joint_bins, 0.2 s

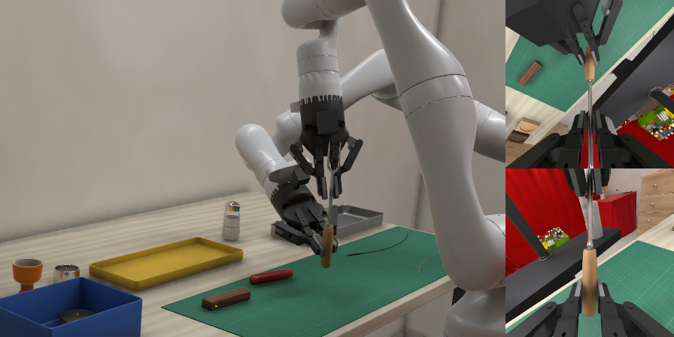R joints 5 68 -31 63 -26 92 111, 419 21 97, -76 51 -40, 62 74 -25, 18. L joints 27 32 -16 73 5 95 14, 394 78 218, -28 18 -94, -81 -57 13, 13. Camera -153 1389 501, 46 -87 -18, -87 -48 7

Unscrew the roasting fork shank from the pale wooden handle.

128 128 128 128 128 128 128 0 149 112 119 154 166 106 148 39
